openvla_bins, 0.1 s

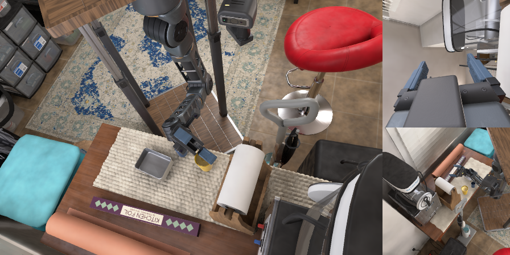R 23 61 714, 39 24 -89, 68 58 45, 94. Camera 1129, -17 -44 -88

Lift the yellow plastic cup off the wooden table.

128 133 147 140 142 137 255
